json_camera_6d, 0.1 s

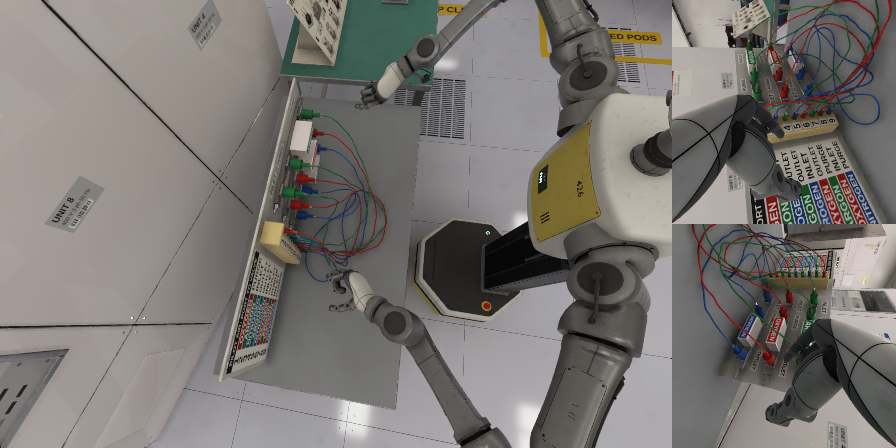R 96 -436 1023, -66 -13 74, -44 86 -25, 46, tips 12 8 134, 16 93 136, 6 47 80, -11 43 71. L -10 187 831, -73 30 61, 13 94 -31, 46, tips 12 -8 134, 16 -93 136, 6 -47 80, -11 -43 71. Base. Camera 1877, -7 -31 -95
{"right": {"position": [0.096, -0.436, 1.023], "rotation": [0.609, 0.487, 0.626, -0.439, 0.864, -0.246], "gripper": 0.046, "thumb": [0.012, 0.008, 0.134], "index": [0.016, 0.093, 0.136], "middle": [0.006, 0.047, 0.080], "ring": [-0.011, 0.043, 0.071]}, "left": {"position": [-0.010, 0.187, 0.831], "rotation": [0.668, 0.149, 0.730, 0.131, 0.941, -0.311], "gripper": 0.046, "thumb": [0.012, -0.008, 0.134], "index": [0.016, -0.093, 0.136], "middle": [0.006, -0.047, 0.080], "ring": [-0.011, -0.043, 0.071]}, "base": [0.000, 0.000, 0.000]}

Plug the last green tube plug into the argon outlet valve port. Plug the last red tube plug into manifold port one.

{"done": true}
